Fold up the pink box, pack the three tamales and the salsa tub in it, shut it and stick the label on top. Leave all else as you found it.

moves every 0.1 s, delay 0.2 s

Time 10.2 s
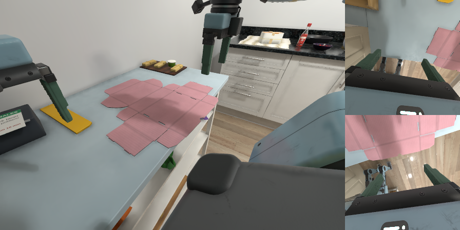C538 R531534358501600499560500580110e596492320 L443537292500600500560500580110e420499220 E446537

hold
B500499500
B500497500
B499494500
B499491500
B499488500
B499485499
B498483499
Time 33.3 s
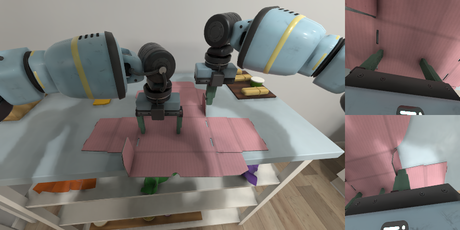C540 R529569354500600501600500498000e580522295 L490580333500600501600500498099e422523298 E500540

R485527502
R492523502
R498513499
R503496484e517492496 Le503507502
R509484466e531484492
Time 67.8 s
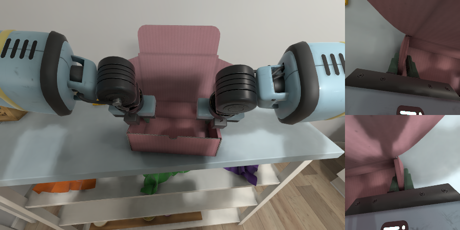C540 R531578341505584554600500491009e599516285 L475576343504587550600500492020e403511288 E500540

L499500501500499500494
hold
L500500501500500500495
hold
hold
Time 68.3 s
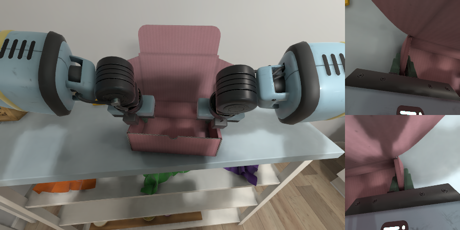C540 R531578341505584554600500491009e599516285 L475576344504587550600500492012e403511288 E500540

L501500501500499501496
L501500501500499500496
L501500501
hold
L501500501500500500497
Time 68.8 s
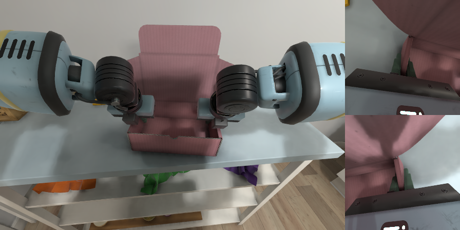C540 R531578341505584554600500491009e599516285 L474576344504587550600500492009e402511288 E500540

L501500501500500500497
L501500501500499500497
hold
hold
hold
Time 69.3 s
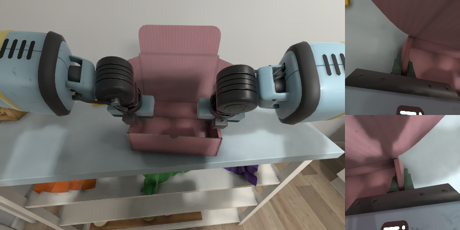C540 R531578341505584554600500491009e599516285 L474576344504587550600500491009e402511288 E500540

L501506503504500501500
L502512505507501503500
L501517506508501503508
L501522508508500502500
L500523507
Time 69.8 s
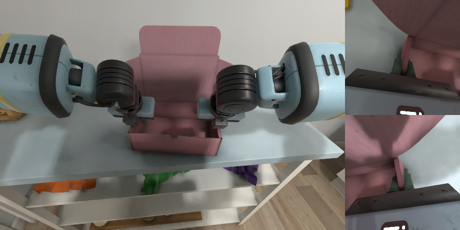C540 R532578341505584553600500490009e599516285 L475576345504585553599501490009e403512289 E500540

L499522506504500504515
L497521505504499507500
L495520506504499510500
L496520505503499508500
L498519505503499504497
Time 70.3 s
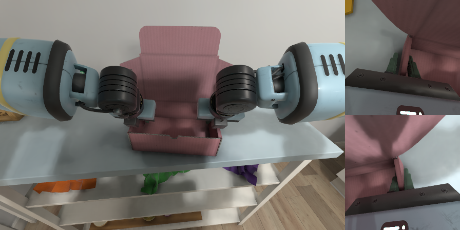C540 R531578341505584553600500490009e599516285 L474577345500582557599507490025e404512289 E500540

L502513503500499496500
L505506500498499490497
L504504501499499492500
L502504502502499497497
hold
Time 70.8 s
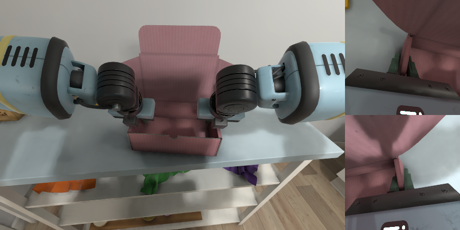C540 R531578340505584553600500490009e599516285 L475577344505585552599501490019e403512289 E500540

L501504502501500500497
hold
L500505501501500500497
hold
L501505501500500500497
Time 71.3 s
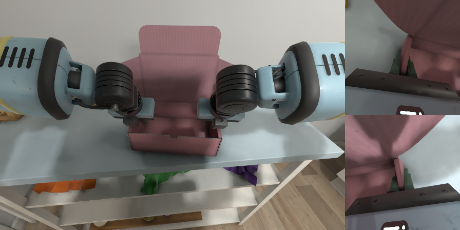C540 R531578341505584553600500490009e599516285 L475577344506585553600500490011e402513289 E500540

hold
hold
R497494512501496500500 L498495508500498500497
R495485524501494500500 L495487515500496500500
R493482533501493501500 L493483520500494500497e505492499
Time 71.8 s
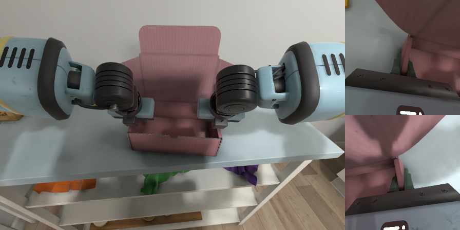C540 R531578341505584553600500491009e599516285 L474577345505585553600500491009e402513289 E500540

R493486533500493501500 L493487520500494500500e508494501
R496491521500495500500 L496493513500496500500
R498497507
R499499500501499501500 L499500500
hold
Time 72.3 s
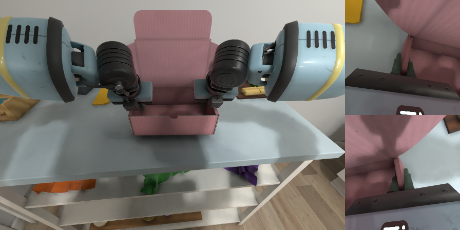C540 R529571355500584554600499500009e595515286 L472570353500585553600500500009e404510288 E500540

hold
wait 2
R500499499 L500501500
R500499498
hold
hold
